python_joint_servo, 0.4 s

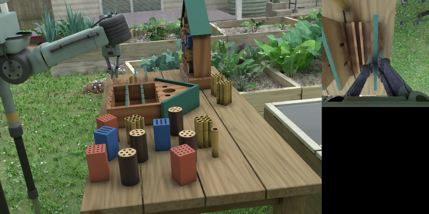R joints 4 105 -89 107 105 -86 13, 527 368 71, 0 0 -100, -100 0 0, 8. Torso joints 618. Base. Camera 638 -1190 505, 6 93 -37, 99 -9 -7
arm.servo_j([0.074, 1.833, -1.555, 1.876, 1.828, -1.507, 0.226])
arm.gripper.move(0.008)
torso.move(0.618)
base.move(0.000, 0.000, 0.000)

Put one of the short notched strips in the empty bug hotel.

arm.servo_j([0.084, 1.874, -1.505, 1.858, 1.882, -1.545, 0.218])
arm.gripper.move(0.000)
torso.move(0.619)
